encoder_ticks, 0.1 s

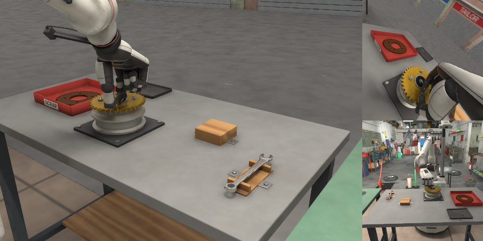R joints 17 -3 126 32 45 -87, 535 -27 80, -2 1 -100, 88 47 -1, 0, tips 24 51 154, 26 80 156, 9 62 95, -14 58 84, -30 58 76. Torso joints 409. Base. Camera 18 -751 409, 66 64 -39, 69 -73 -1
2239,2019,3479,2415,2558,1056,0,24,51,154,26,80,156,9,62,95,-14,58,84,-30,58,76,409,0,0,2048

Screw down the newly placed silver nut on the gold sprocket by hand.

2203,1972,3527,2378,2429,1292,0,25,55,153,27,74,154,9,62,91,-15,59,81,-30,59,73,409,0,0,2048
